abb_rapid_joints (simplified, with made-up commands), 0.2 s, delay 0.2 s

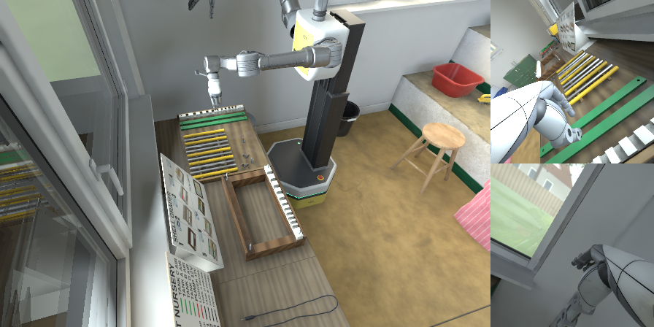R joints -13 128 29 112 -102 43 -115, 589 -355 492, 43 0 -90, 89 -15 43, 104, tips 9 -10 133, 25 112 135, 7 113 135, -11 113 131. L joints 90 14 -96 83 87 -104 172, 618 -8 109, -1 1 -100, -7 -100 -1, 14, tips 15 -29 134, 16 -72 135, 7 -47 80, -11 -44 71. Torso joints 731. Base. Camera 846 1366 1101, -20 -66 -73, -96 28 0
T_ROB_R: MoveAbsJ [-12.6,127.6,29.3,111.8,-102.0,43.4,-114.7], v10, fine, tool0;
T_ROB_R: g_MoveTo 103.7;
T_ROB_R: Set_thumb [8.7,-10.1,133.0];
T_ROB_R: Set_index [24.9,112.3,134.9];
T_ROB_R: Set_middle [6.5,112.7,135.3];
T_ROB_R: Set_ring [-11.4,113.2,131.3];
T_ROB_L: MoveAbsJ [89.7,13.9,-96.0,82.6,86.8,-104.0,172.2], v10, fine, tool0;
T_ROB_L: g_MoveTo 14.1;
T_ROB_L: Set_thumb [15.1,-29.2,134.1];
T_ROB_L: Set_index [16.5,-72.3,135.3];
T_ROB_L: Set_middle [6.9,-46.7,80.5];
T_ROB_L: Set_ring [-11.1,-43.6,70.8];
Set_torso [730.8];
Set_base [0.0,0.0,0.0];

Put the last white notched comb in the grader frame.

T_ROB_R: MoveAbsJ [-12.6,127.5,29.3,111.8,-102.0,43.3,-114.7], v10, fine, tool0;
T_ROB_R: Set_thumb [8.8,-9.9,133.1];
T_ROB_R: Set_index [24.9,112.2,134.9];
T_ROB_R: Set_middle [6.5,112.7,135.4];
T_ROB_R: Set_ring [-11.4,113.0,131.4];
T_ROB_L: MoveAbsJ [87.8,2.2,-97.4,64.4,86.8,-102.4,168.8], v400, fine, tool0;
T_ROB_L: g_MoveTo 13.7;
T_ROB_L: Set_thumb [15.3,-29.5,134.2];
T_ROB_L: Set_index [16.2,-72.3,135.3];
T_ROB_L: Set_middle [6.0,-46.9,80.3];
T_ROB_L: Set_ring [-11.1,-43.6,70.9];
Set_base [0.0,-0.1,0.0];
